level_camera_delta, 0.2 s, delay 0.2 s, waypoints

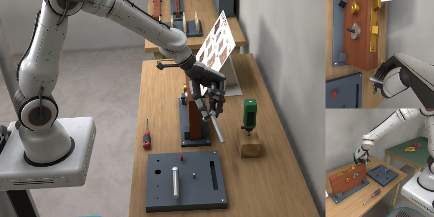R 110 829 1131, 11 78 -62, 78 32 54, 15, tips 22 48 176, 34 84 179, 10 84 177, -14 60 80, -31 59 73. Base. Camera 1021, -4 57 82, 100 8 0

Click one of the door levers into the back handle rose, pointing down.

R530494556519481518485t504537484i496477491m498482491r500500500l501499501 B500500500
